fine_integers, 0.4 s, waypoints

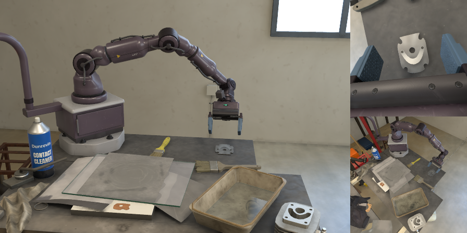R 351 353 80, 48 -51 -72, -75 -66 -3, 94. Camera 1300 -621 616, -74 58 -34, 62 79 0
35101,35324,8027,24281,-11162,10084,9400

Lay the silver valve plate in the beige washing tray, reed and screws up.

34694,36122,7806,24691,-10209,9977,9400
